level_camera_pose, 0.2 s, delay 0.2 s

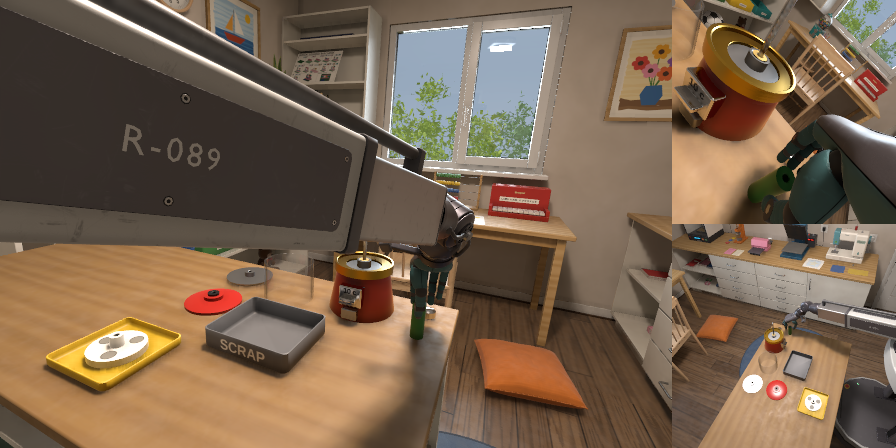R 175 310 625, 0 100 0, 17 0 99, 41, tips 16 19 121, 21 75 123, 4 76 123, -12 72 120, -28 76 108. Base. Camera 380, 1 24 97, 100 -4 0
R544578406500600500517500599041t500500500i500500500m500500500r500500500l500500500 B500500500

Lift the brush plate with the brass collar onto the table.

R544565406500600500517500599046t499498500i500502500m500502500r500506500l500505500
